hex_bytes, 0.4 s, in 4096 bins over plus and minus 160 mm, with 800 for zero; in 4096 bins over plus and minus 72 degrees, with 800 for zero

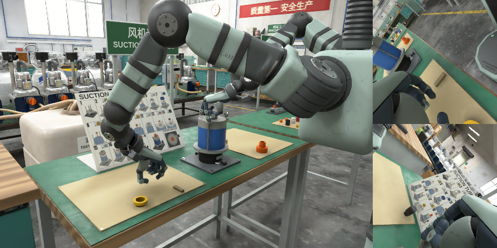R 74 232 940, -29 96 4, -95 -29 10, 0, tips 18 37 68, 17 28 99, 5 37 62, -8 34 56. L -92 359 707, 0 100 1, -75 0 -66, 15, tips 14 -20 90, 14 -59 92, 6 -37 63, -8 -34 55. Base. Camera 416, 0 26 97, 100 -1 0

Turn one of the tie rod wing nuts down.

7157E3800800800800FFF8008008007F082D81480080080080080080080480C803800800800CE28008008008008008008008008008008008007FC804803
